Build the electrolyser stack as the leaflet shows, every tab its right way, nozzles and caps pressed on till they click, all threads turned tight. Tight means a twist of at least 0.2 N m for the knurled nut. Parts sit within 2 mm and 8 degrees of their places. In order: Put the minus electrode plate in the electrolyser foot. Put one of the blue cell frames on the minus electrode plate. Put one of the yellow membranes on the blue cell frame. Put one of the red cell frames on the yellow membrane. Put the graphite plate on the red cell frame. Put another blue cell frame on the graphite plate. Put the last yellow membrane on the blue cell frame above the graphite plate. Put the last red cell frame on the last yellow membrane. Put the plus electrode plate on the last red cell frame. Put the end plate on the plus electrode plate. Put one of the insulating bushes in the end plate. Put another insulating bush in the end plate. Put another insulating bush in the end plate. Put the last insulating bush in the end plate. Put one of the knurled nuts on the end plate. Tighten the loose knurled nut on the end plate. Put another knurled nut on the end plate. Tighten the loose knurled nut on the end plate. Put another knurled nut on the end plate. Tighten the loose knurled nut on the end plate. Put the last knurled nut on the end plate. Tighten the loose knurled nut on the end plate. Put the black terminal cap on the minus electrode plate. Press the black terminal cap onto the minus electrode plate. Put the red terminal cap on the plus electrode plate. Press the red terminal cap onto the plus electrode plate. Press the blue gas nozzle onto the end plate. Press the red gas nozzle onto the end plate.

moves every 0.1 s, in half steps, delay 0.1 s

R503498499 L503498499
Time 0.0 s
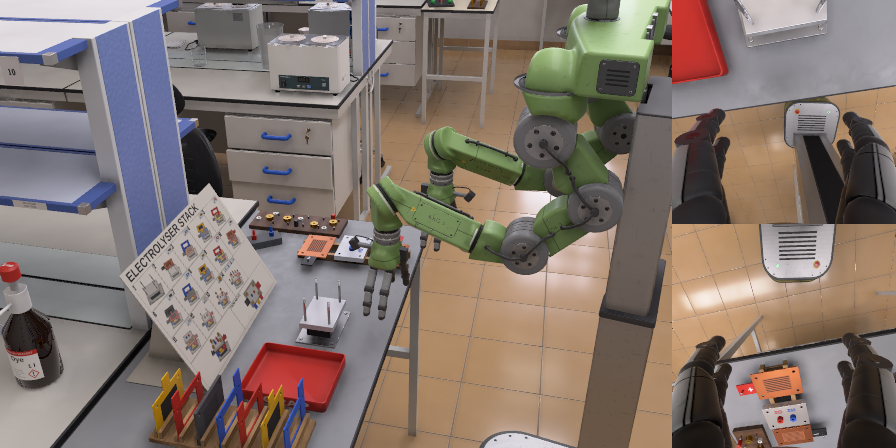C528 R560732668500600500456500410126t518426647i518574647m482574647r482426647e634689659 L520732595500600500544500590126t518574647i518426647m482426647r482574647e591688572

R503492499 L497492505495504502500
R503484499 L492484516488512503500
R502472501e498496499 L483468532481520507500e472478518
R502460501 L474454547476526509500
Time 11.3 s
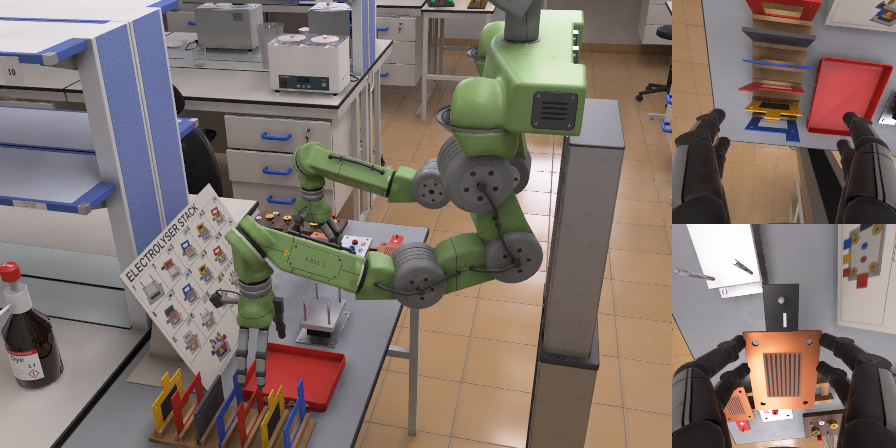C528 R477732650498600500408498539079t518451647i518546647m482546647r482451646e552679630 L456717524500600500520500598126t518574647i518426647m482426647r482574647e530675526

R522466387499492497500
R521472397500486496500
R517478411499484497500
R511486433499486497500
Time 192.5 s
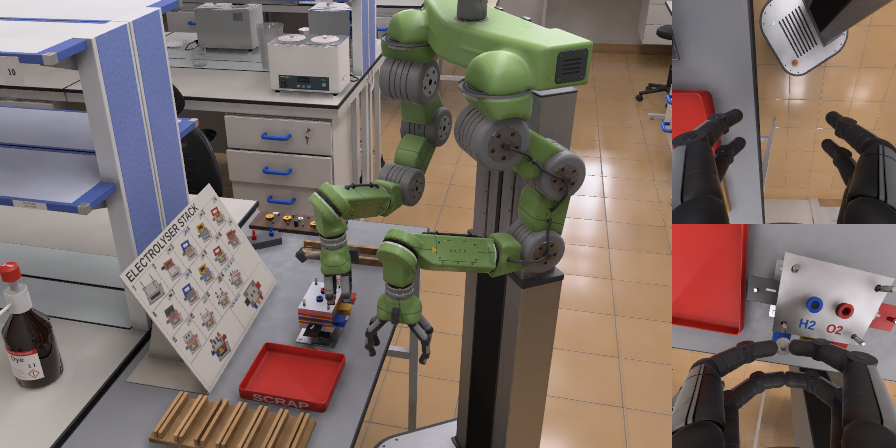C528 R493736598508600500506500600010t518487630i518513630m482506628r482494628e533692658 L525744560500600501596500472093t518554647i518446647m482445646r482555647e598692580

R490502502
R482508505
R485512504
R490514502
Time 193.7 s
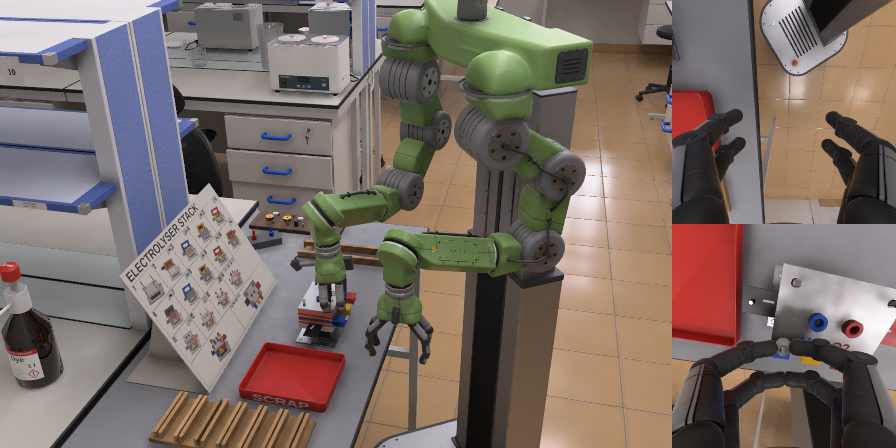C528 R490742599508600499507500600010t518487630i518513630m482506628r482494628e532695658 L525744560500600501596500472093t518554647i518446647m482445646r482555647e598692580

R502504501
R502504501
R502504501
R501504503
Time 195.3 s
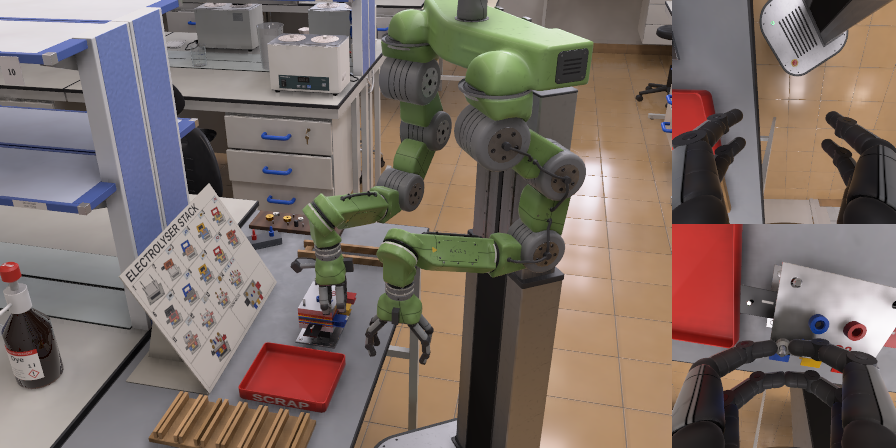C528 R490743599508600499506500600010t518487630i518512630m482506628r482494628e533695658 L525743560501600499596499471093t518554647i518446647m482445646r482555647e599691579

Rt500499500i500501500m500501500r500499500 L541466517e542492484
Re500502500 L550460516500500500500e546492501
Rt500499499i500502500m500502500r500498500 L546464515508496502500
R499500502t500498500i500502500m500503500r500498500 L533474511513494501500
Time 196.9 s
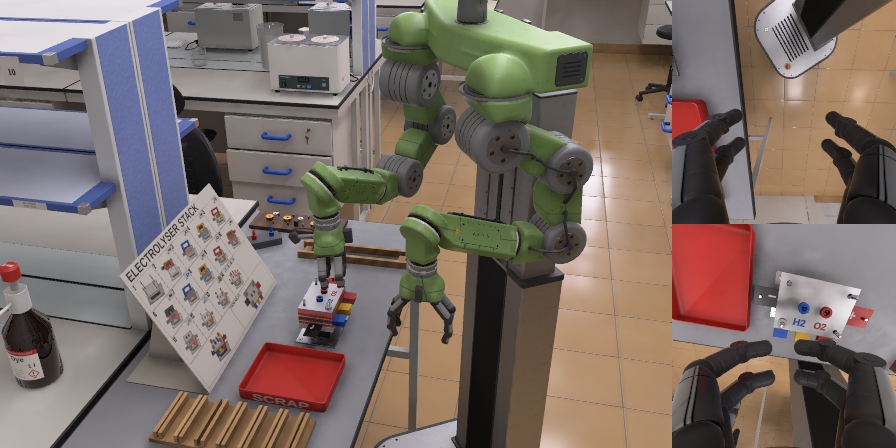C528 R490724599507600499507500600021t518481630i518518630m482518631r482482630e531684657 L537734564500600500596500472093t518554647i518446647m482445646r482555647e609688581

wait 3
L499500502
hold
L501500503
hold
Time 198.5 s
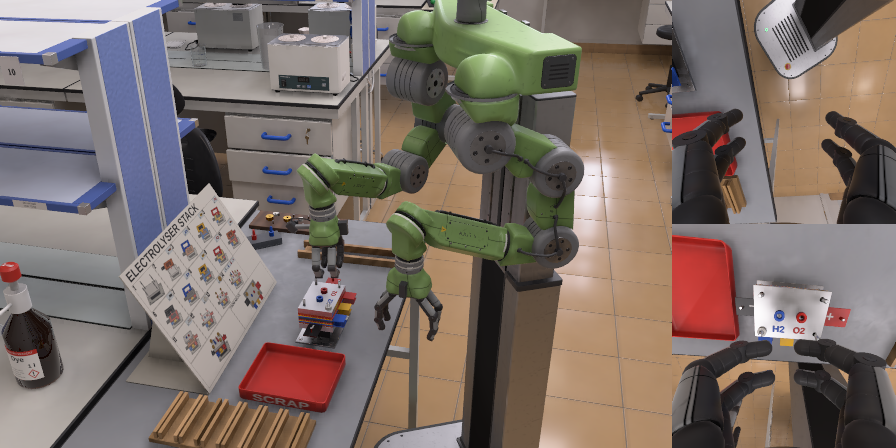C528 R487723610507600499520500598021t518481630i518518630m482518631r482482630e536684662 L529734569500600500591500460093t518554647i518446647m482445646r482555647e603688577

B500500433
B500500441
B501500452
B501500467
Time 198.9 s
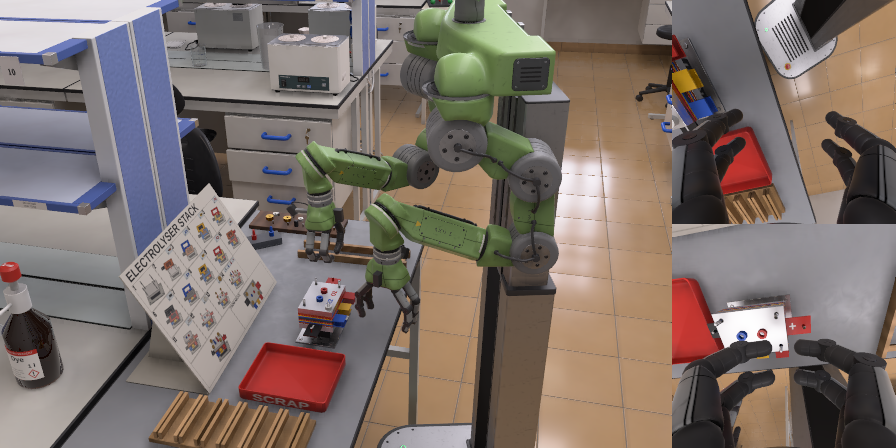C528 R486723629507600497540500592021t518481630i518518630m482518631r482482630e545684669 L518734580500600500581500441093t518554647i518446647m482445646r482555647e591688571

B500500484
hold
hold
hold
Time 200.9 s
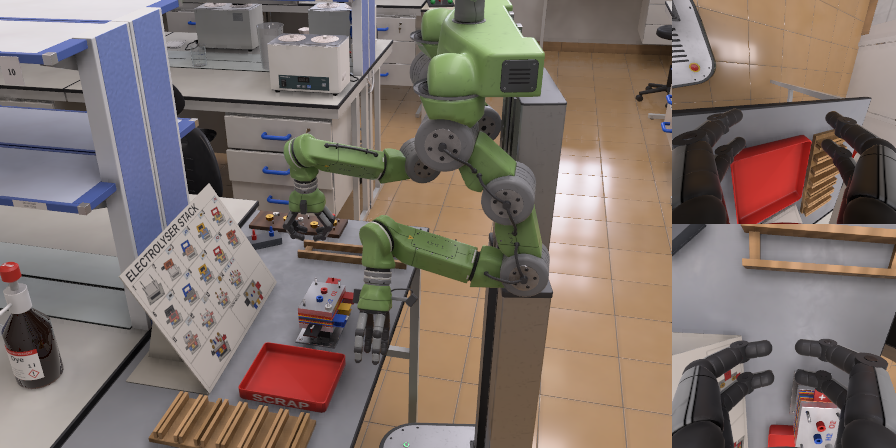C528 R473731665502600508597500476022t518481630i518519630m482519631r482481630e546682674 L509744556490587451475450417093t518554647i518446647m482445646r482555647e589697565

R485510566512568508500 L497520446456520453500
R487510567513568506500 L497520444455510449500
R489510566513566506500 L498520442459498446500
R491512566512566508500 L498522437465486446500
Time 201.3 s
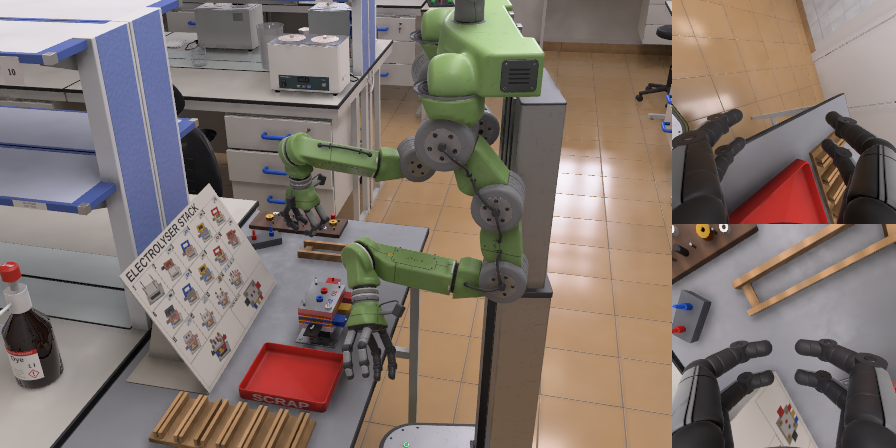C528 R470733679504599514573507432022t518481630i518519630m482519631r482481630e544682675 L509748544507568427444442441093t518554647i518446647m482445646r482555647e578703568

R491510566512568508500 L502526433484470453500
R494510566512568508500 L508526431504458462500
R495510564511568510500 L512524437525452485500
R497510563511568510500 L514520447537450506500
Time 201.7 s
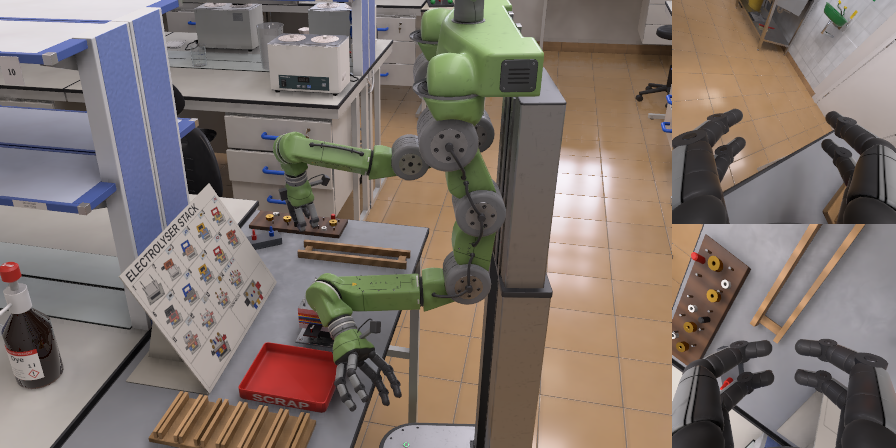C528 R468736696508598520524517405022t518481630i518519630m482519631r482481630e539681677 L510754528547551428439459432093t518554647i518446647m482445646r482555647e555709578

R500508562511568510500 L518516457542452524500
R502506563511566510500 L517512464540454532500
R501508560510566511500e480502515 L519508469538456537500
R502510558510568511500e481504518 L517502473535458543500
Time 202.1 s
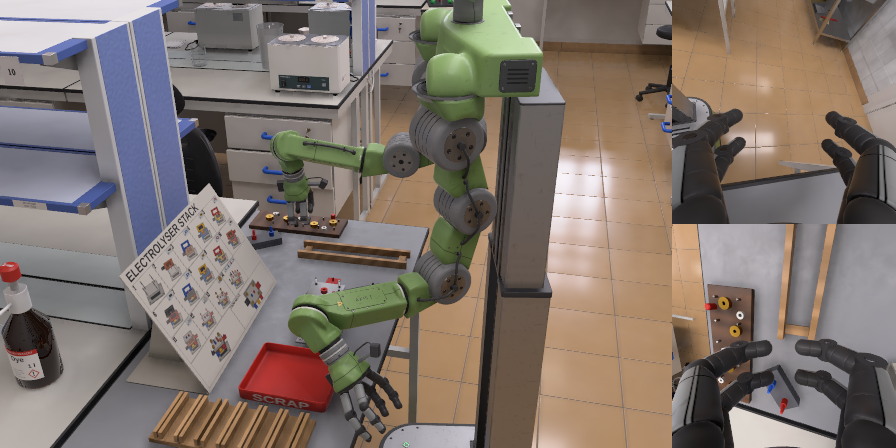C528 R467738707512597522480524405022t518481630i518519630m482519631r482481630e536680679 L513758521556573460469474409093t518554647i518446647m482445646r482555647e549709577

R502510558508568510500 L519498478532458546500e494500493
R503510556508568512500 L522496481527458546500e500502496
R503512554508568512500 L528490491522458548500e508498506
R504510553508566512500 L532478502518456548500e517492521
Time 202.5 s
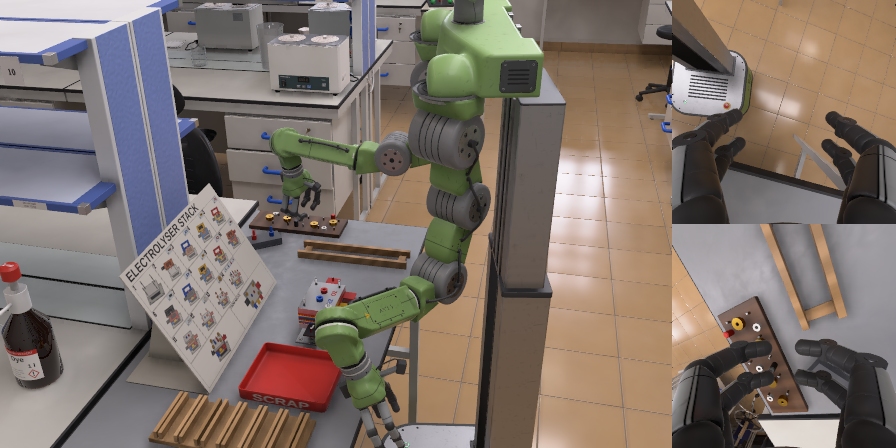C528 R468741720515597520435525428022t518481630i518519630m482519631r482481630e532681683 L517759517535594496504494400093t518554647i518446647m482445646r482555647e547708575

R505512551507566514500 L540466518508452544500
R503514550507568514500 L547454537501448536500
R501514549505568513500 L555440558494444522500
R502516547505568513500e486504525 L558430575490440508500
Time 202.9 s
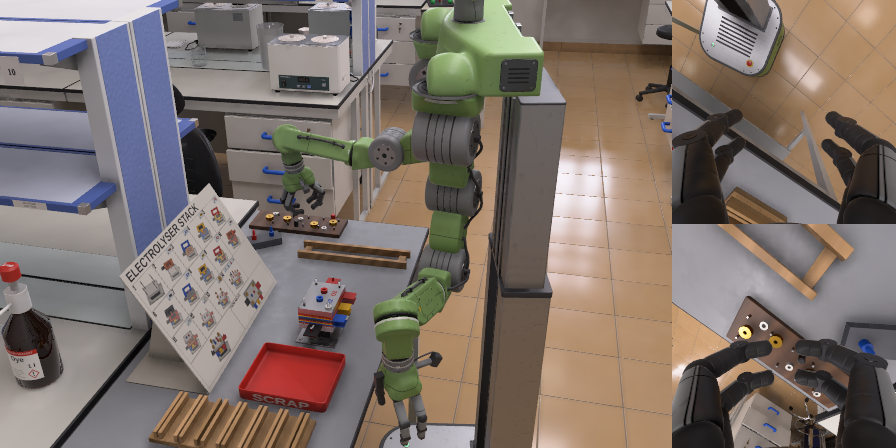C528 R468744732516597517405519476022t518481630i518519630m482519631r482481630e527679689 L525750522499600509543508410093t518554647i518446647m482445646r482555647e553704590

R501516545504568515500 L554432578490444498500
R500516542502566514500 L547440570493452492500
R498516537500566513500 L536456552496466489500
R500518533500568513500 L525472531499478493500
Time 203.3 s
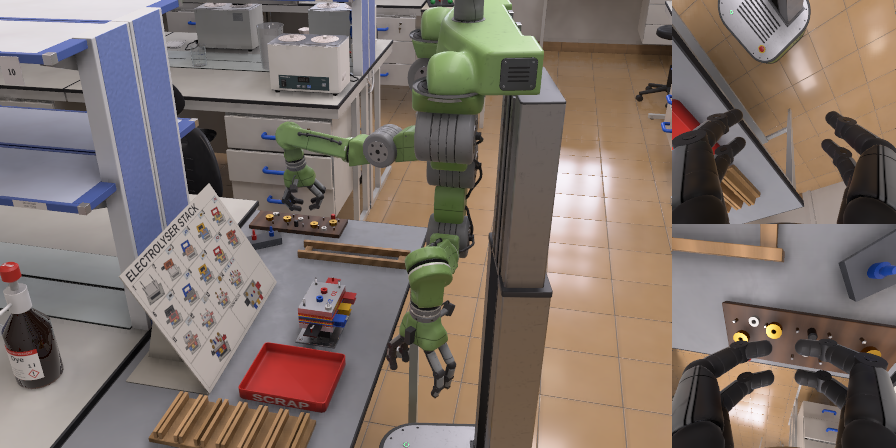C528 R468747740514598512403511520022t518481630i518519630m482519631r482481630e525679694 L534738536497600501571503430093t518554647i518446647m482445646r482555647e557698605

R499518530500568515500 L516488514502488496500
R498518528500566515500
R497518525498566514500 L503502499501500498500
R496520522496564514500
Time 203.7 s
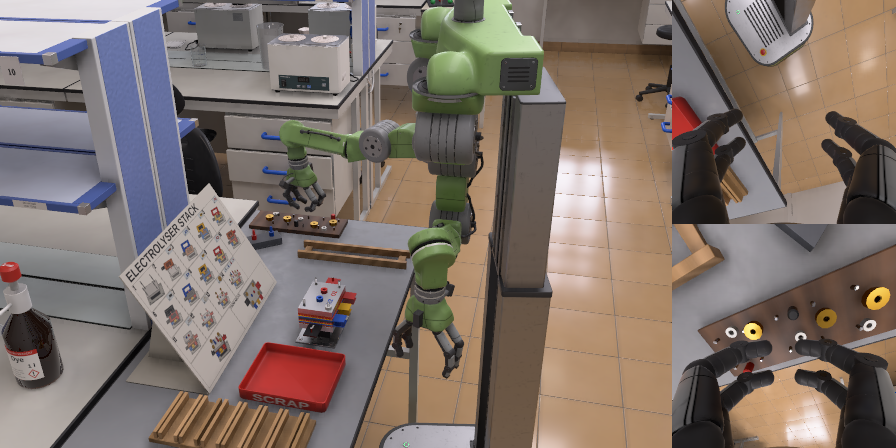C528 R467752747508600505424503565022t518481630i518519630m482519631r482481630e524678699 L537734540500600500579500438093t518554647i518446647m482445646r482555647e558694611

R496516518496552514500
R499512513498536510500
R500504504499518506500
hold
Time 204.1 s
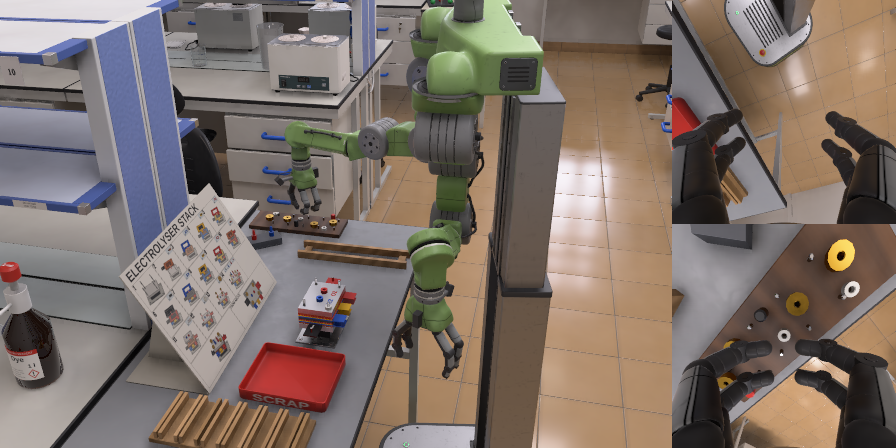C528 R466756752500600500455500589022t518481630i518519630m482519631r482481630e524678703 L537734541500600500578500438093t518554647i518446647m482445646r482555647e559694610

R502496496500500500500
hold
R503498499
hold
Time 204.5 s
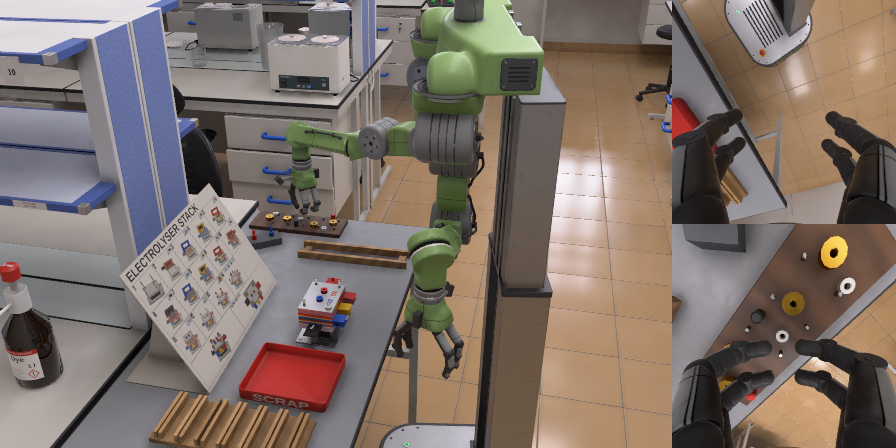C528 R466756751500600500456500590022t518481630i518519630m482519631r482481630e523678703 L537734540500600500578500438093t518554647i518446647m482445646r482555647e559694610

hold
hold
R502496496
hold
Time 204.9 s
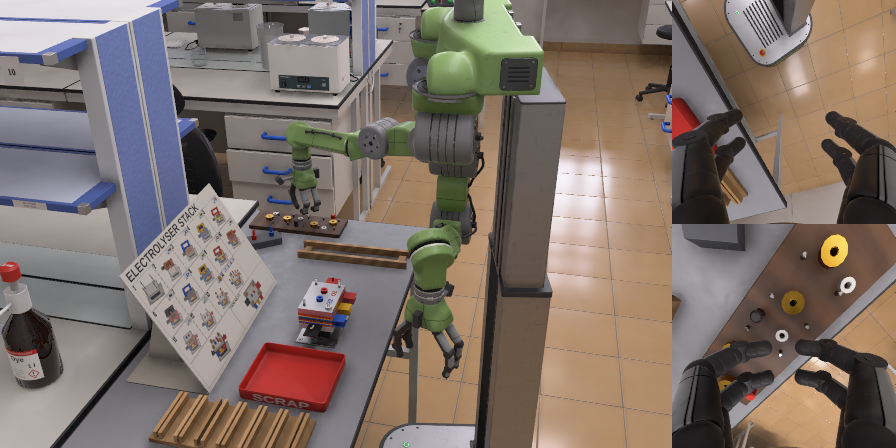C528 R466756752500600500456500590022t518481630i518519630m482519631r482481630e524678703 L537734541500600500578500438093t518554647i518446647m482445646r482555647e559694610

hold
hold
R503512497e500494500 Le499490502
R503526497
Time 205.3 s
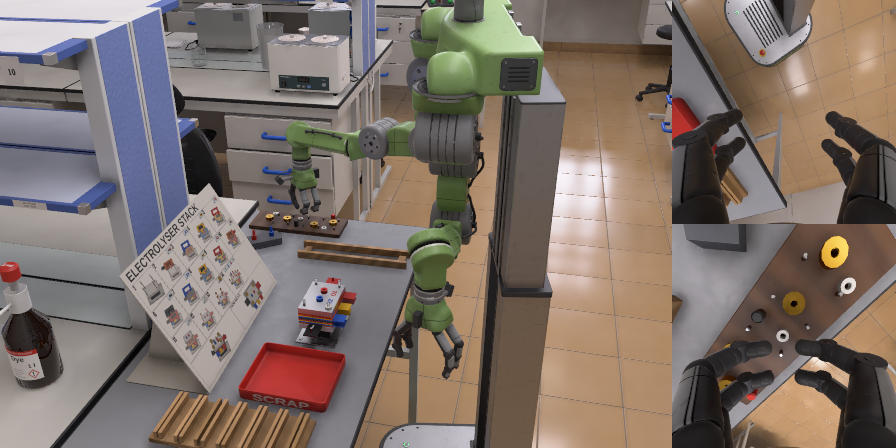C528 R466756751500600500456500590022t518481630i518519630m482519631r482481630e524678703 L537734540500600500578500438093t518554647i518446647m482445646r482555647e559694610

R503528497
R503526497502500501500
R501522498
R501518498
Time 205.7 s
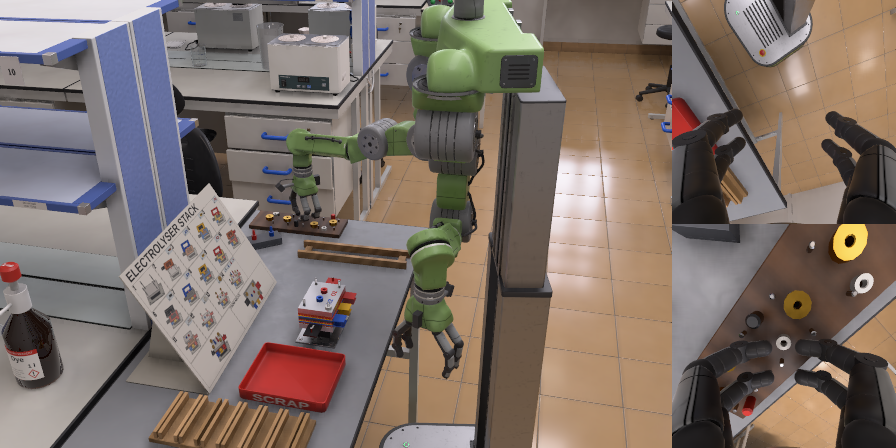C528 R466763751500600500456500590022t518481630i518519630m482519631r482481630e523679703 L537734541500600500578500438093t518554647i518446647m482445646r482555647e559693611

R501508498
hold
hold
Rt500500501
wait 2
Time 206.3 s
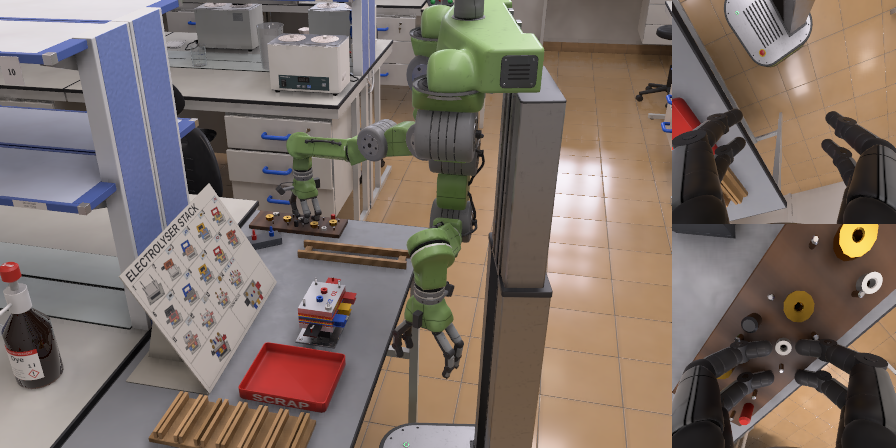C528 R466764751500600500456500590021t518482631i518519630m482519631r482481630e523679703 L537734540500600500578500438093t518554647i518446647m482445646r482555647e559693611

R502500496
hold
R501500498
hold
Rt500502500i500498500m500497500r500502500
Rt500504500i500495500m500495500r500505500
hold
Rt500504500i500495500m500495500r500505500
Rt500503500i500495500m500495500r500505500
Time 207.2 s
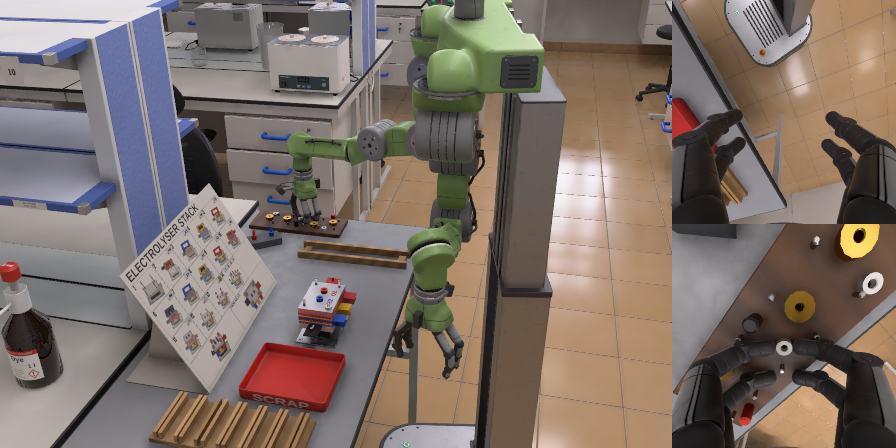C528 R466764751500600500456500590015t518485630i518515630m482515630r482484630e523679703 L537734540500600500578500438093t518554647i518446647m482445646r482555647e559693611

Rt500498500i500500501m500495500r500505500
Rt500500498i500497498m500498498r500502498
Rt500503498i500493496m500495497r500504497
Rt500506497i500490495m500493495r500507495
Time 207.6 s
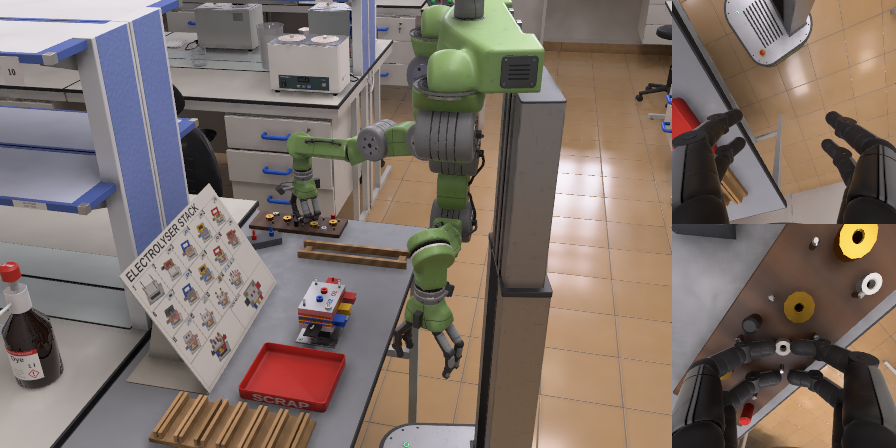C528 R466764751500600500456500590013t518485630i518514631m482510630r482490630e523679703 L537734540500600500578500438093t518554647i518446647m482445646r482555647e559693611

hold
Rt500508497i500490496m500494498r500506498
hold
Rm500495498
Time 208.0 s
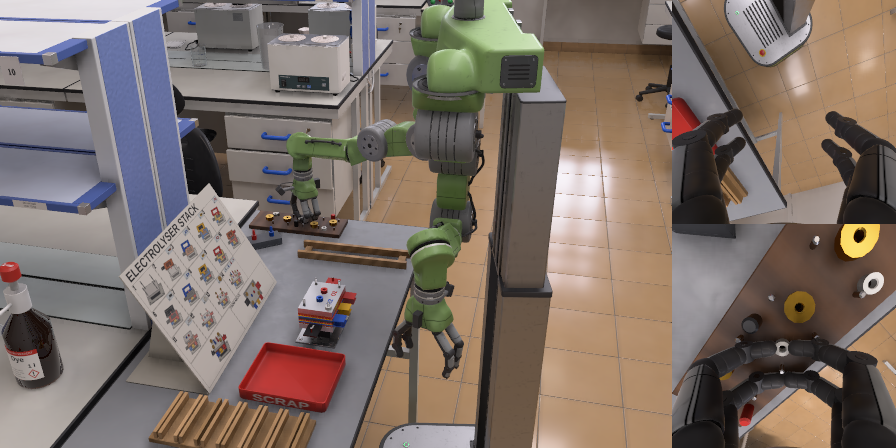C528 R466764751500600500456500590010t518486630i518512630m482506627r482493627e523680703 L537734540500600500578500438093t518554647i518446647m482445646r482555647e559693611

R501496498i500489495r500505498
R501484498
R502470496500498500500
R502456490502490496500
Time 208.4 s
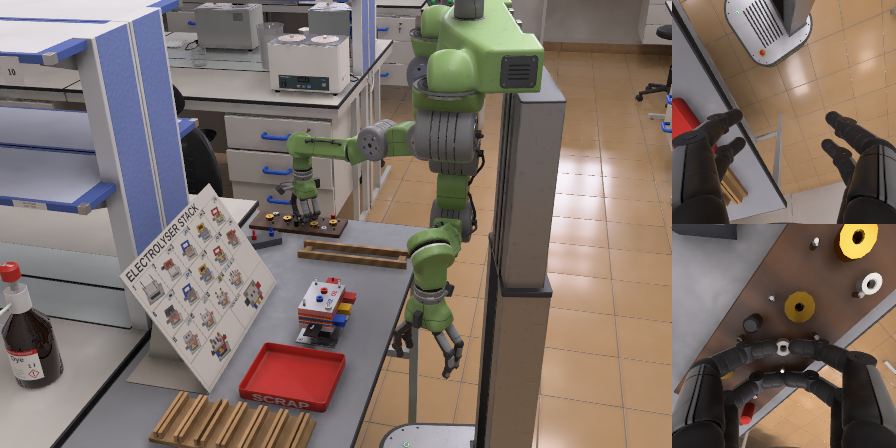C528 R466763751500600500456500590009t518487630i518512630m482506628r482494628e523679703 L537734540500600500578500438093t518554647i518446647m482445646r482555647e559693611

R504450478503478493500t500506497i500490495m500496498r500504498
R501450454506460487500
R501456432508446482500
R497460411508438482500
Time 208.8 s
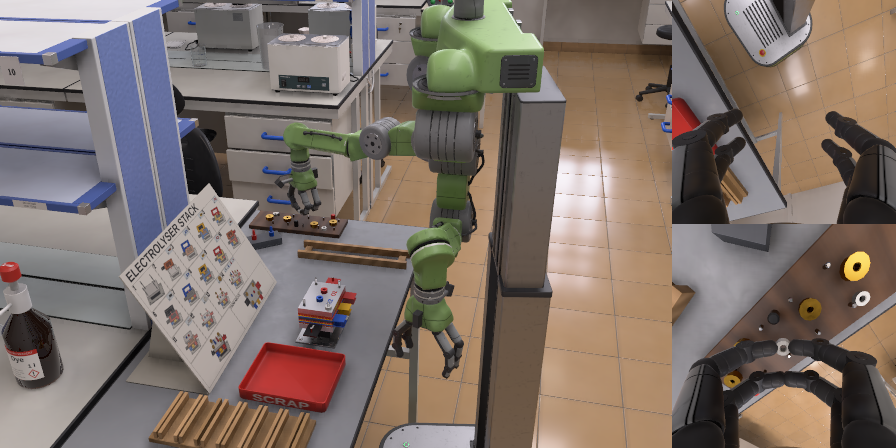C528 R466754746504600503442500581010t518487630i518512631m482506628r482494628e524677699 L537734541500600500578500438093t518554647i518446647m482445646r482555647e559693611

R498464395504434482500
R497468382500436485500
R496470375498438486500
R496476370495440487500
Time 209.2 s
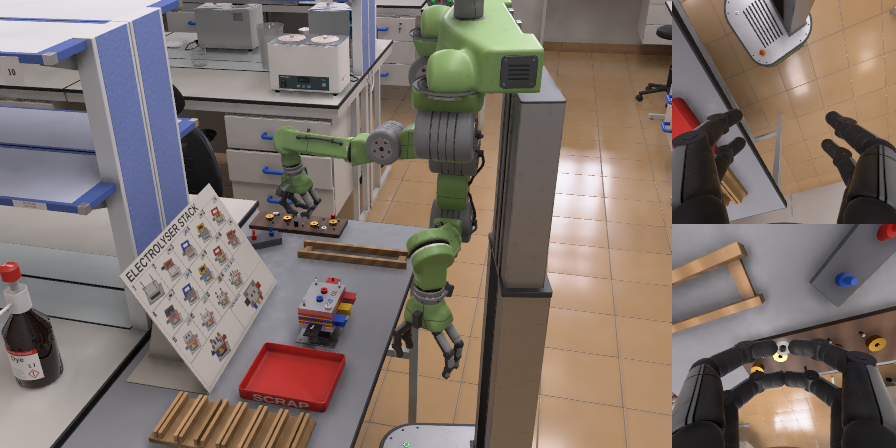C528 R465746726512598512412505547010t518487630i518512631m482506628r482494628e528675687 L537734540500600500578500438093t518554647i518446647m482445646r482555647e559693611

R495478372493444490500e516502461 Le500498500
R495482372494446493500
R495482372494448495500
R494484370491448496500
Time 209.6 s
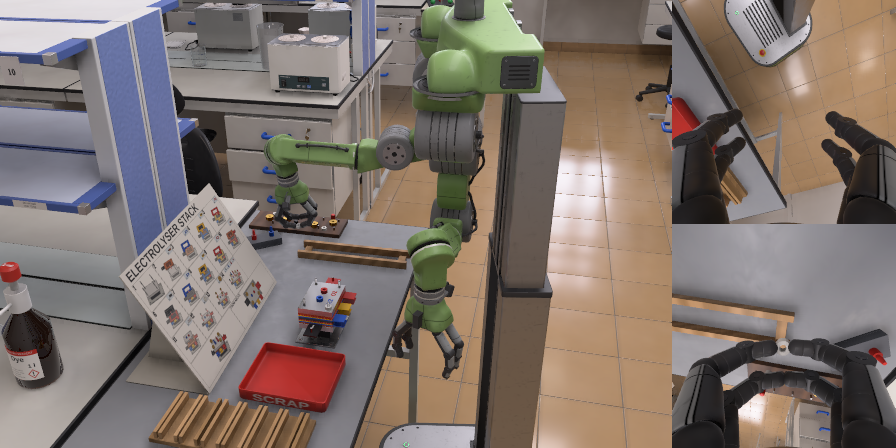C528 R464741699513598516401512507010t518487630i518512631m482506628r482494628e532675679 L537734540500600500578500438093t518554647i518446647m482445646r482555647e559693611

R496486370490450498500
R496486370492452498500
R496486370491454500500
R498486371490456502500
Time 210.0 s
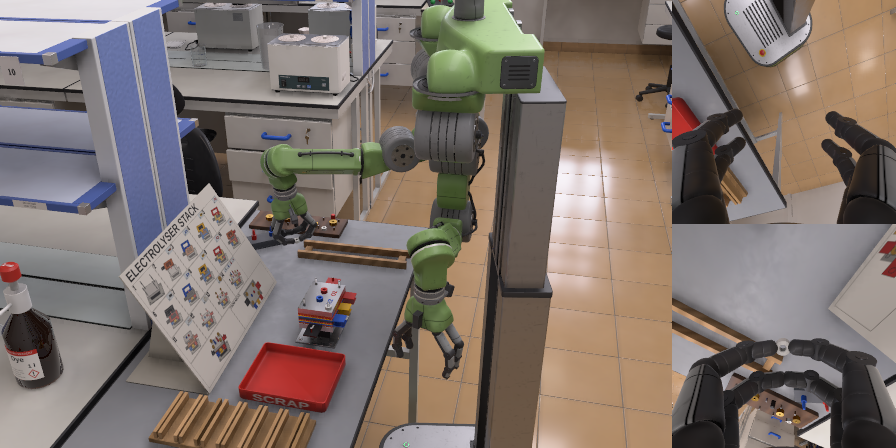C528 R463738672509598516406513470010t518487630i518512631m482506628r482494628e533674672 L537734540500600500578500438093t518554647i518446647m482445646r482555647e559693611

R500488372490456502500
R501490370490458502500
R502490371488460503500
R505494370488462503500
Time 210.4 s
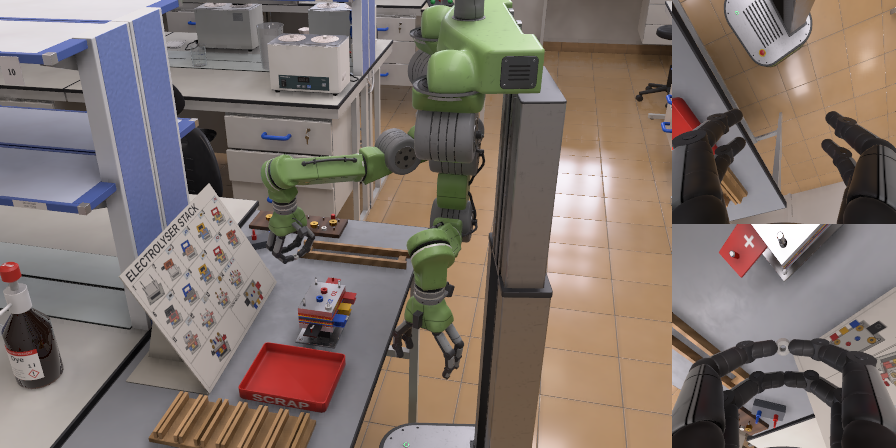C528 R462735645503599512420510441010t518487630i518512631m482506628r482494628e532673666 L537734540500600500578500438093t518554647i518446647m482445646r482555647e559693611

R508498374488466503500
R511504382488470501500
R515508397488476501500
R513510424491482500500
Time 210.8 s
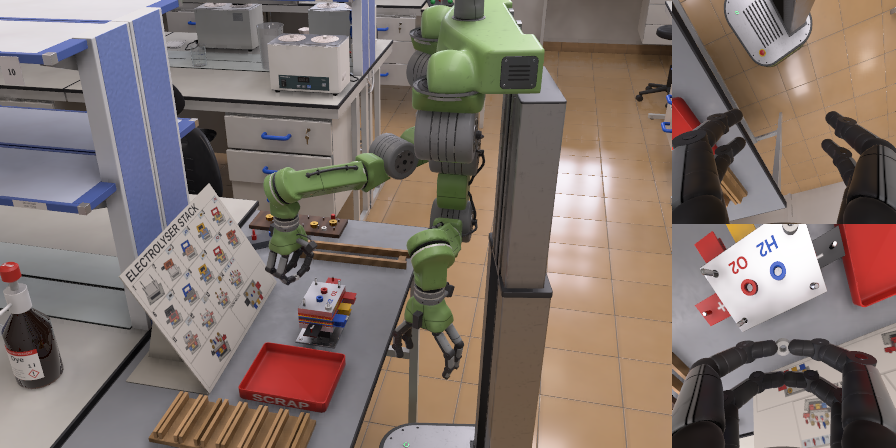C528 R463735616499600505439503421010t518487630i518512631m482506628r482494628e527672655 L537734540500600500578500438093t518554647i518446647m482445646r482555647e559693611

R509508451492488498500
R506504477
hold
hold
